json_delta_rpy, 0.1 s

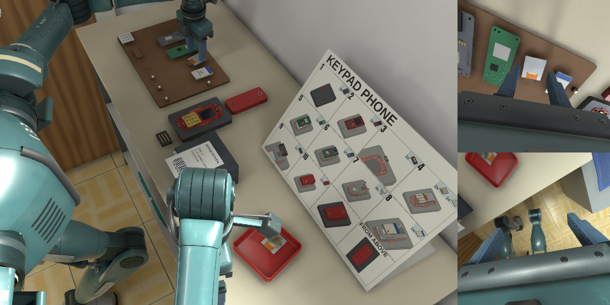R 374 -182 220, 0 0 -100, 0 -100 0, 110. L 464 533 48, 0 -1 -100, 46 -89 0, 46. Base. Camera 348 -430 841, 13 58 -80, 98 -21 0

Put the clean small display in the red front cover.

{"left": {"position": {"x": 0.5, "y": 0.0, "z": -1.1}}}
